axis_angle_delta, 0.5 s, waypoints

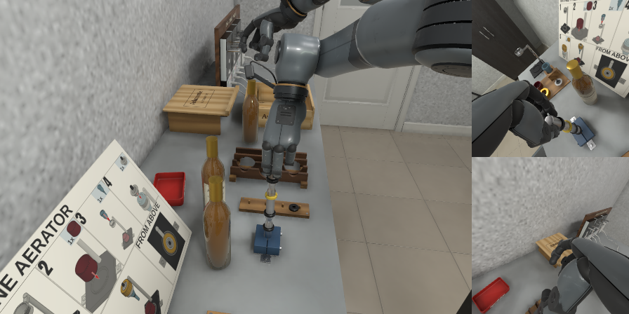R 539 -370 382, 39 15 -91, 35 -94 0, 28, tips 17 16 108, 27 77 109, 6 44 75, -13 40 67. L 500 -116 234, -4 -17 -99, -23 -96 17, 11, tips 16 -33 123, 25 -61 125, 6 -60 124, -14 -43 56. Camera 586 443 616, -1 -84 -54, -100 1 1

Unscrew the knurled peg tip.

right position: 0.0 0.0 0.0; rotation: 0.63 0.52 0.58 0.1; gripper: 2.8; thumb: 0.0 0.0 0.0; index: 0.0 0.0 0.0; middle: 0.0 0.0 0.0; ring: 0.0 0.0 0.0
left position: 0.1 -0.1 0.1; rotation: -0.05 0.03 1.00 6.2; gripper: 0.0; thumb: 0.2 -0.9 -0.3; index: 0.0 0.6 -0.2; middle: 0.0 0.2 -0.1; ring: 0.0 0.0 0.0
